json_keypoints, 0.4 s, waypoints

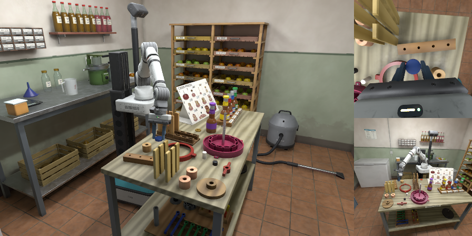R 447 -586 132, 2 -28 -96, -100 -6 -1, 40. Base. Camera 902 -1566 647, -32 88 -35, 94 34 0
{"arm": {"points": [444.3, -552.7, 246.8, 476.9, -584.2, 131.7, 416.9, -587.7, 131.4]}, "base": [0.0, 0.0, 0.000]}

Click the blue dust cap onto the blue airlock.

{"arm": {"points": [498.1, -419.0, 303.5, 527.1, -450.2, 188.2, 474.2, -453.3, 187.9]}}
